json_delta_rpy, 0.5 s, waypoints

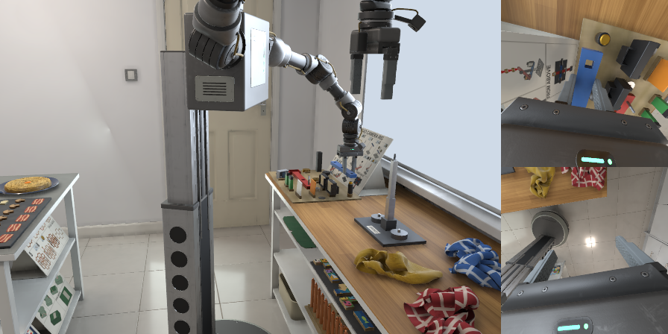R 459 -420 558, 0 0 -100, 48 -88 0, 110. L 436 605 110, 1 0 -100, -92 -39 -1, 31. Base. Camera 420 -1325 629, -22 94 -26, 97 23 0

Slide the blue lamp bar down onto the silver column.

{"right": {"position": {"x": 0.2, "y": -0.5, "z": -0.2}}, "left": {"position": {"x": 45.2, "y": -108.6, "z": 158.1}, "rotation": {"roll": -0.1, "pitch": 0.3, "yaw": 0.0}, "grip": 0.00}, "base": {"forward": -0.1, "left": 0.0, "turn_left": 0.0}}
